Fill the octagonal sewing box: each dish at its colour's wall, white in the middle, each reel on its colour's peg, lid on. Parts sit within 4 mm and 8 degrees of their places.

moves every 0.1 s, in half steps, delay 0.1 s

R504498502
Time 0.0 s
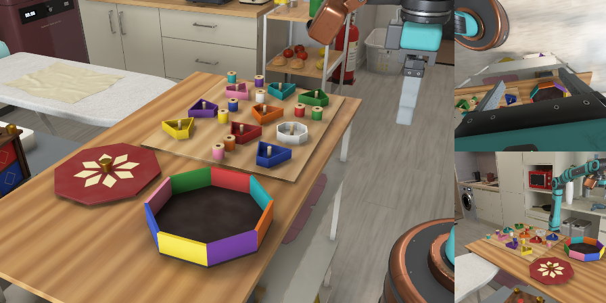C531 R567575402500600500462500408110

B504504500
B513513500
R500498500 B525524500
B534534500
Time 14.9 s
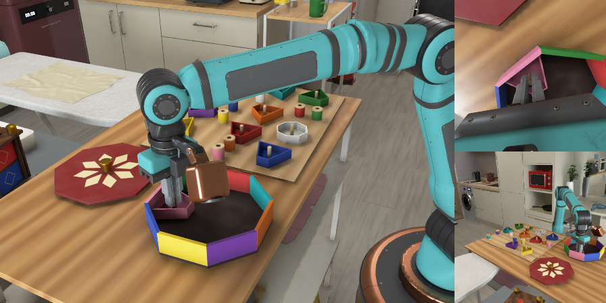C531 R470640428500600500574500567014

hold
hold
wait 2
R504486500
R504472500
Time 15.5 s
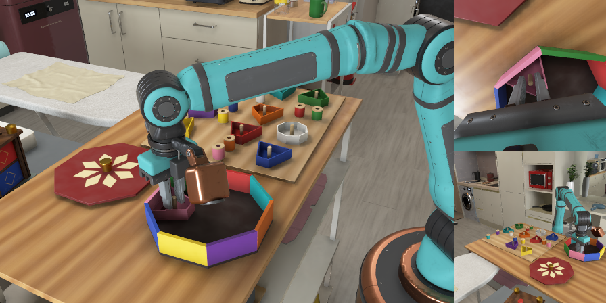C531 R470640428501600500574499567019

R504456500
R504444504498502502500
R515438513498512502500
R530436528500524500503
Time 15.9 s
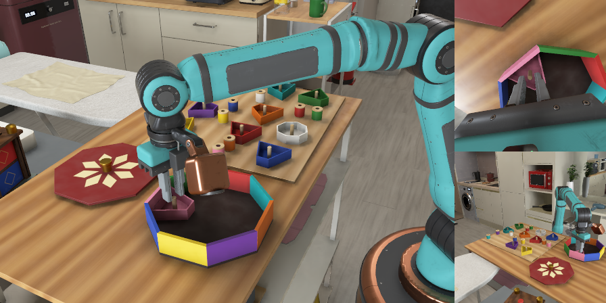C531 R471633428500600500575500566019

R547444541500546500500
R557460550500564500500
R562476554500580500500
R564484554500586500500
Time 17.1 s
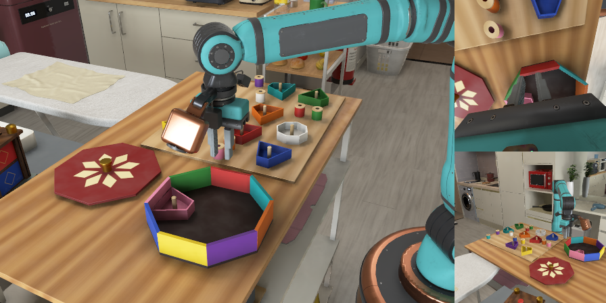C531 R498625453500600500584500445022

R564496556500588500500
R564496556500588500500
R564498554500588500500
R564498556500588500500
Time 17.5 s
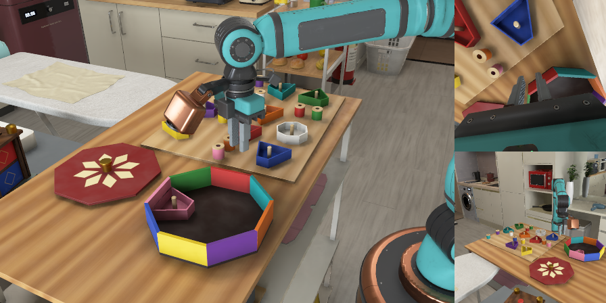C531 R507625460500600500554500416022

R566500557500588500500
R564504556500588500500
R564512556502588500500
R563522552502582500500
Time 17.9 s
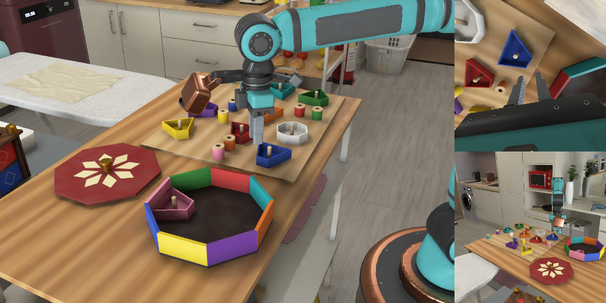C531 R517627470500600499504499400022

R551536544502564500500
R536544531500542500500
R521544517
R509536509
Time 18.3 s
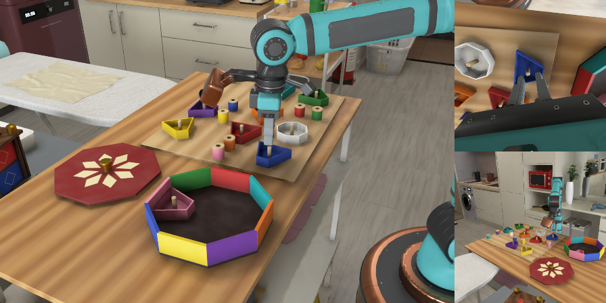C531 R523632474500600499481500402022

R506520502
hold
hold
hold
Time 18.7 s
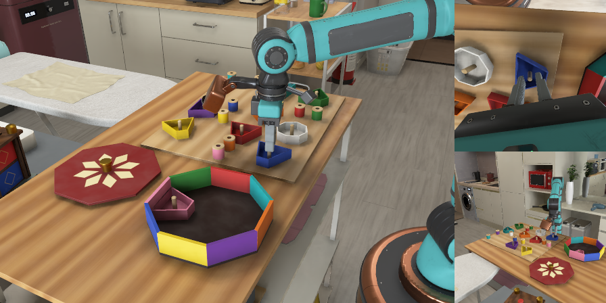C531 R523635475500600500480500402022

R502504502
R502512504
R502518504
R502520502
R502516502
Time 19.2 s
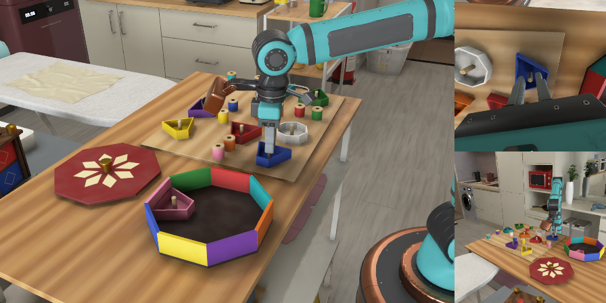C531 R523638475500600500480500402022

R502512500
hold
hold
hold
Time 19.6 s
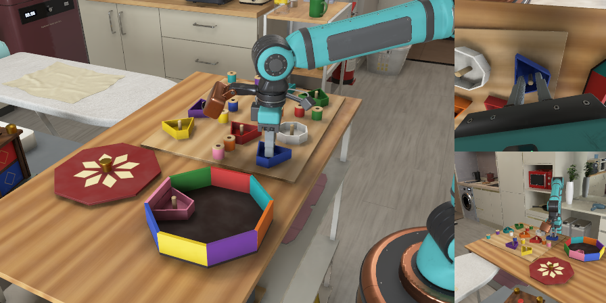C531 R523639475500600500480500402022

R502498500500502500477
hold
hold
hold
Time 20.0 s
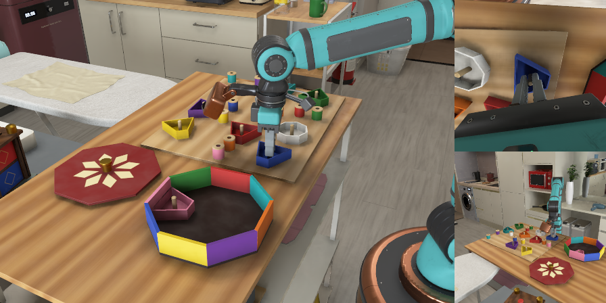C531 R523639475500600500480500402009

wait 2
R502484502
R502468502
R502448502
R500434498500498500500
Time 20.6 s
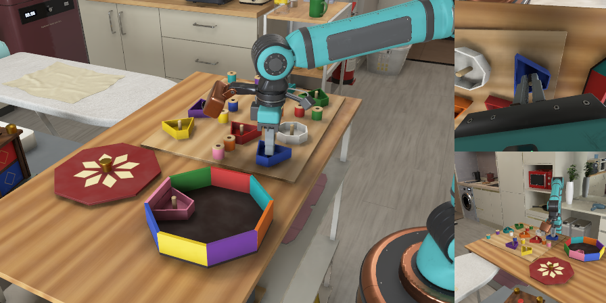C531 R523636475500600500479500402008

R491422487500488500500
R480418473500474500500
R465430456500452500500
R456448443500434500500
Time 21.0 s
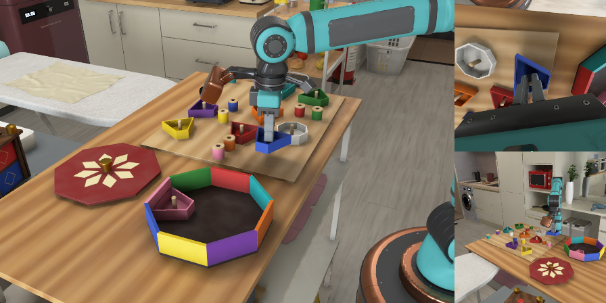C531 R521626473500600500487500401008

R446468434500422500500
R445480430500416500500
R443488428498412500500
R443492428498412500500
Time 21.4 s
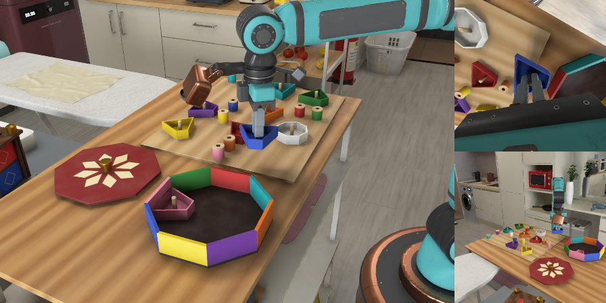C531 R513621463500600501527500404008

R443496428498412500500
R445498430498412500500
R445498430498412500500
R443496430498412500500
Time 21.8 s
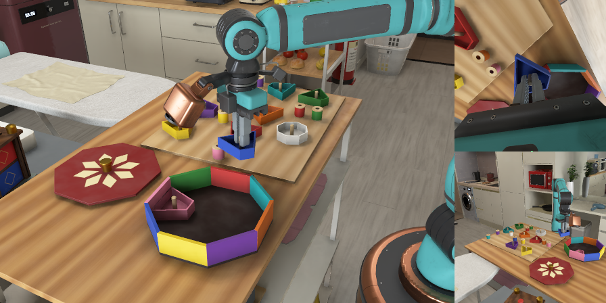C531 R503620452500600500569500427008

R443496430500412500500
R443498430500412500500
R443498428500412500500
R443498428498412500500
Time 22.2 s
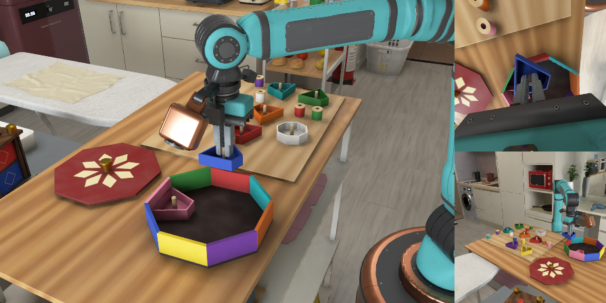C531 R494620441500600501594500467008

R443498430498412500500
R445496430498412500500
R445498430500412500500
R443498428500412500500
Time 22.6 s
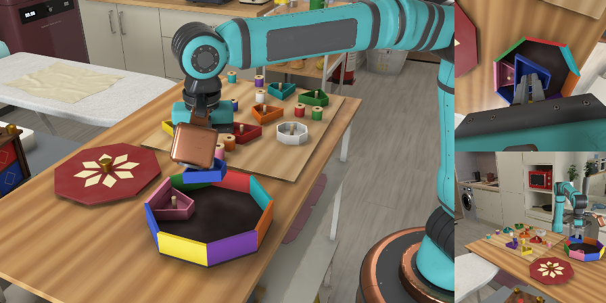C531 R484620429500600500598500519008

R441502428500414500500
R441506430498418500500
R450512436498436500500
R459516447500456500500
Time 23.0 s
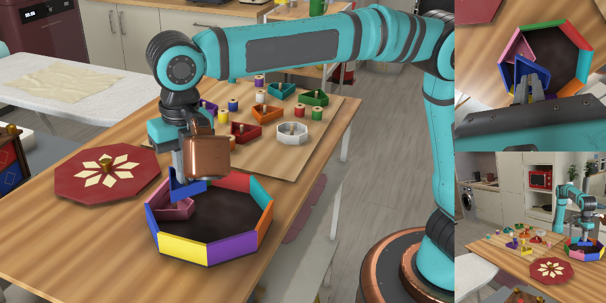C531 R474621418500600500580500559008

R474514466500476500500
R487508483
hold
hold
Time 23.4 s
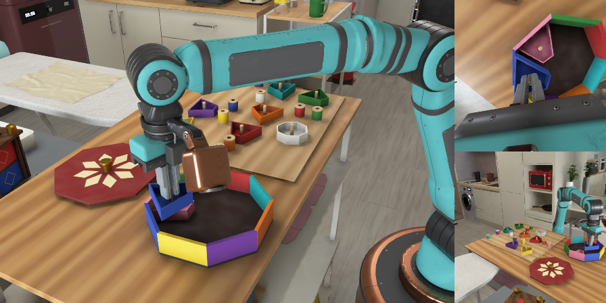C531 R471624413501600500574499567008

hold
R502510500
R502522500
R500534500
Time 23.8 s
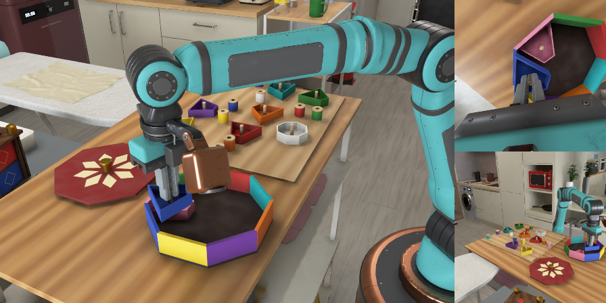C531 R471626413501600500574500568008

R498540500
R498538500
R498536500
R500528500
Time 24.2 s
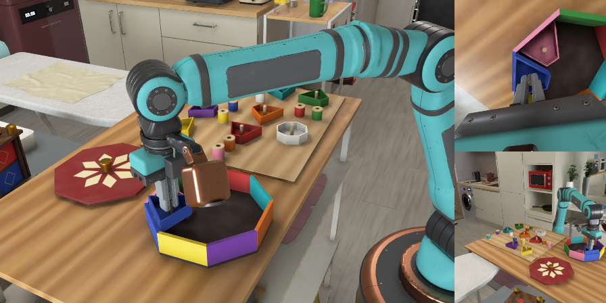C531 R470632413501600500574499567008

R502522500
hold
hold
hold
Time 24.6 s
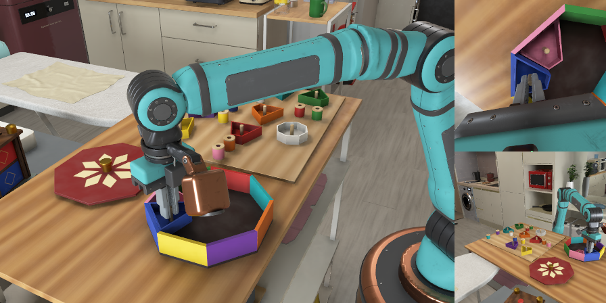C531 R470635413501600500574500567008

hold
R502508502
R502518502
R502526502
R502526502
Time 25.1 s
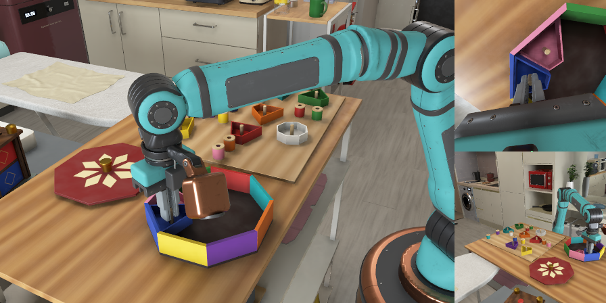C531 R470637413501600500574499567008

R502518502500502502500
R502512502500502502511
hold
R502500500500500500500
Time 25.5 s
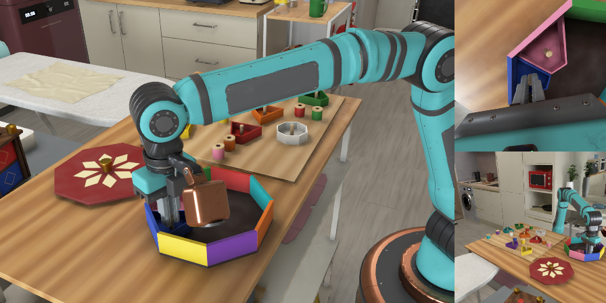C531 R470640413500600500574500567009

hold
hold
hold
hold
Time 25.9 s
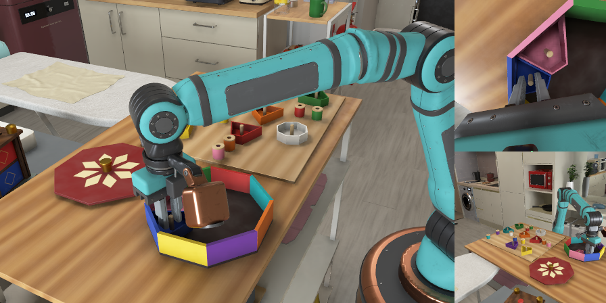C531 R470640413500600500574500567019

hold
R504486500
R504474500
R504456500
R502446504
R500436524500508500500
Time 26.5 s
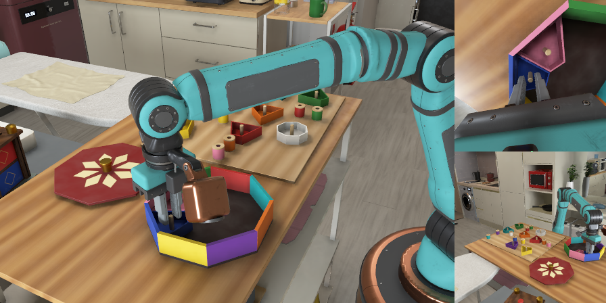C531 R470634413500600500574500567019

R499434546500518500503
R499444578500540500500
R499458600500562500500
R498474614500578500500
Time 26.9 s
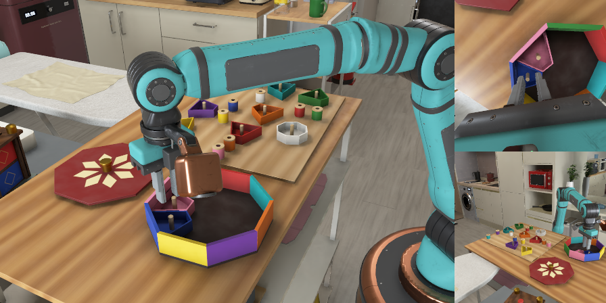C531 R470627422501600500584500554022

R498484618500586502500
R496492618500590502500
R496494618500590502500
R498496618500590500500
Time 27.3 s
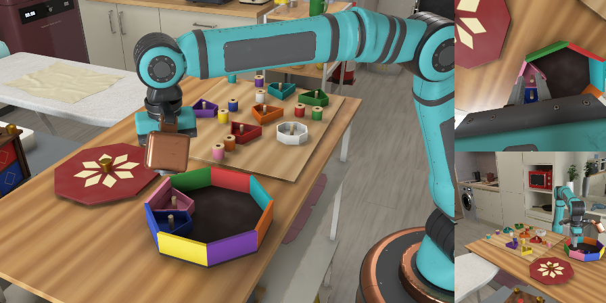C531 R469625440500600499600500510022

R498496618500590500500
R498498618502590500500
R496496618502590500500
R498496618502590500500
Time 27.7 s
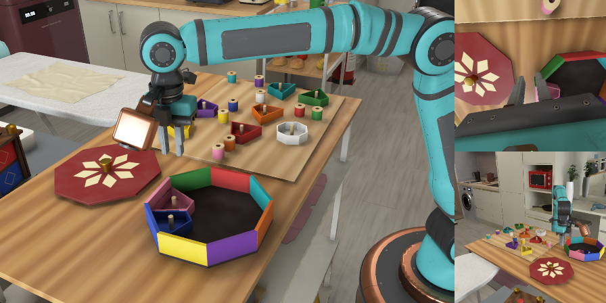C531 R468625458500600499593499462022

R498496618502590500500
R498498620502590502500
R498498620502590502500
R496498620500590502500
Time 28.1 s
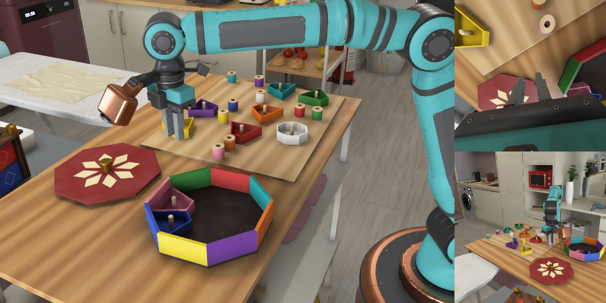C531 R467625479500600500560500420022

R498496618500590500500
R496498618500592500500
R498500618502590500500
R496510618502588500500
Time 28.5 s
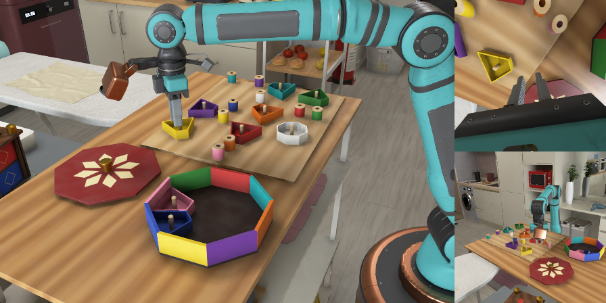C531 R466626495500600499521499402022

R498520614502580500500
R498536590502560500500
R500546562502536500500
R502546532
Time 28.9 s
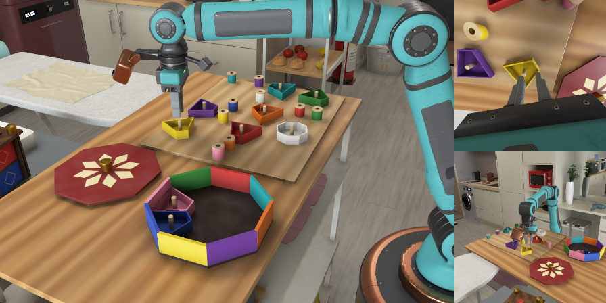C531 R466630510500600500484500401022

R503538514502506500500
R502522506
hold
hold
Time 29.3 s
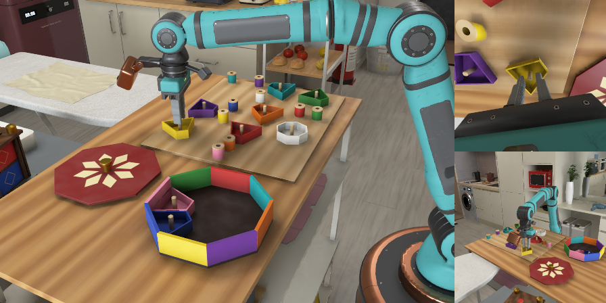C531 R466635512500600500481500402022

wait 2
R504504500
R504510502
R504516502
R502518502
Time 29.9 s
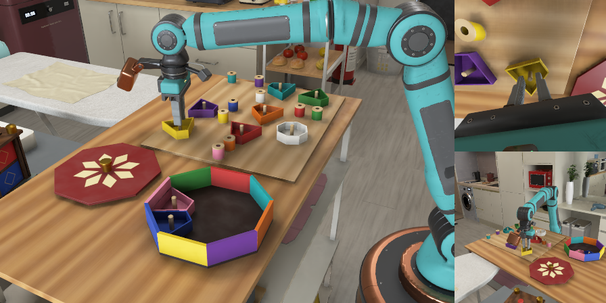C531 R466637512500600500481500402022

R502516500
R502510500
hold
hold
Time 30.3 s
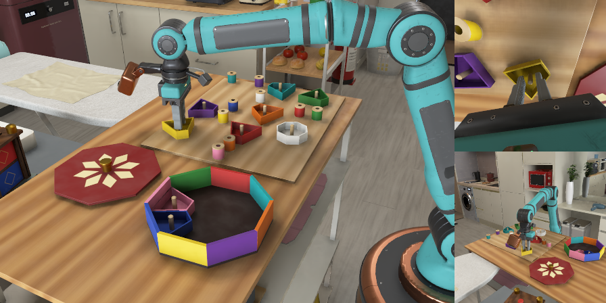C531 R466639512500600500481500402022

R502498500500500502477
hold
hold
hold
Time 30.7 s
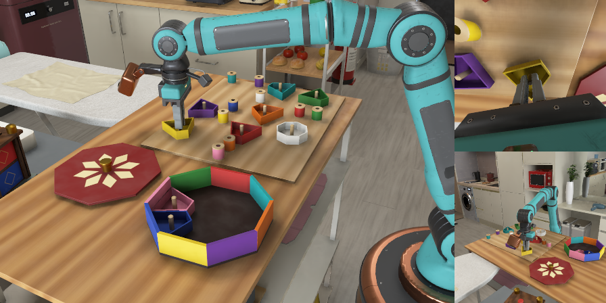C531 R466639512500600500481500402009

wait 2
R502484502
R504468502
R504448502
R504432496
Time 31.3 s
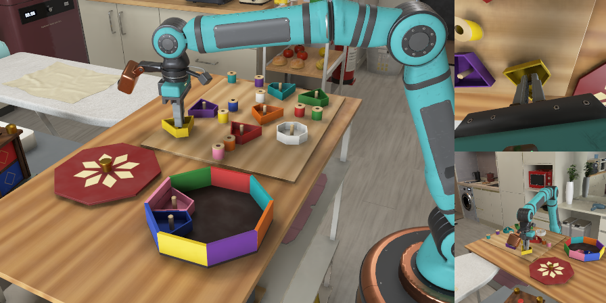C531 R466636512500600500481500402008

R505420480498492500500
R509416457498482498500
R513426425500458500500
R517446399500438500500
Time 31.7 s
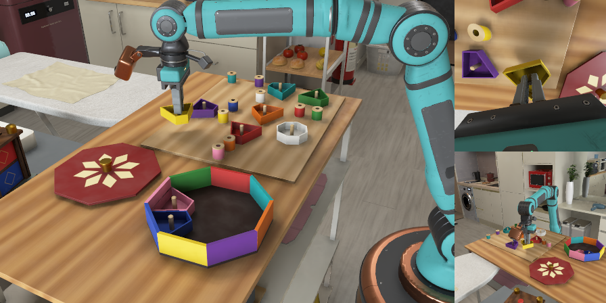C531 R467624507500600500490500401008

R520466383500422500500
R520482375500414500500
R521490373498410500500
R523494373498410500500
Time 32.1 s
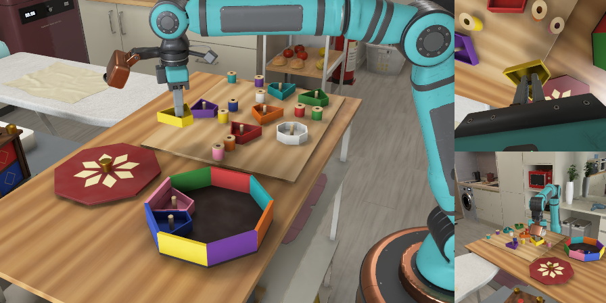C531 R469621486500600501538501408008

R523496373498410500500
R523496373498410500500
R521498371498410500500
R521496371498410500500
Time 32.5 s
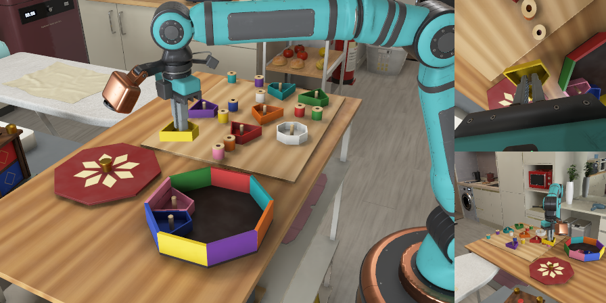C531 R472621466500600500577500436008

R521496371498410500500
R523496373500410500500
R523496373500410498500
R523496373500410498500
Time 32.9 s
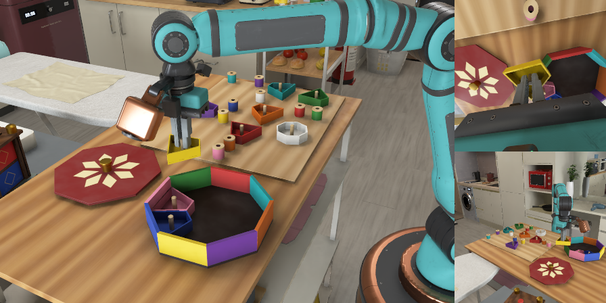C531 R475620446500600501598500480008

R521498373498410498500
R521498373498410500500
R521498373498410500500
R523498371498410500500
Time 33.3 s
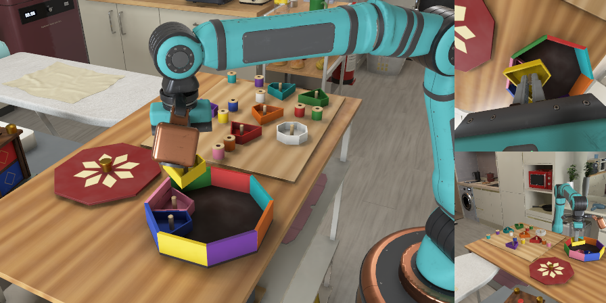C531 R478620429500600500598500522008

R523500371500414500500
R520504375500420500500
R519512395500440500500
R516518419498462498500
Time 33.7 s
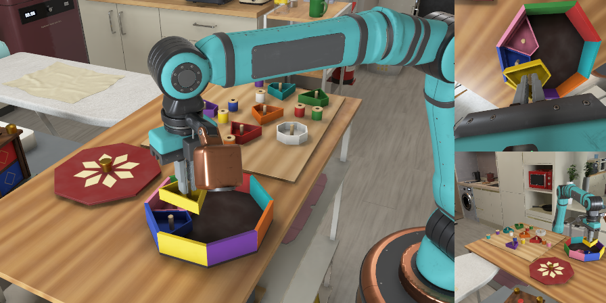C531 R481622408500600501577500564008

R511516451
hold
R505500490500498500500
hold
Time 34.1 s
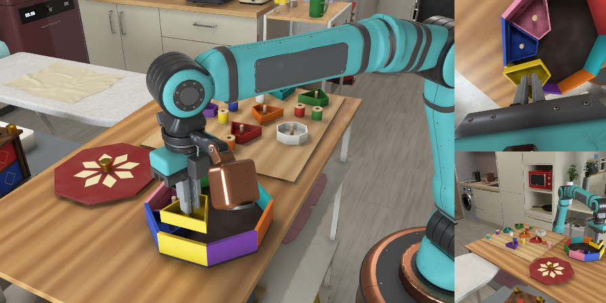C531 R481624403501600500574500567008

R502496500
hold
R502498502
R502508502
R502522500
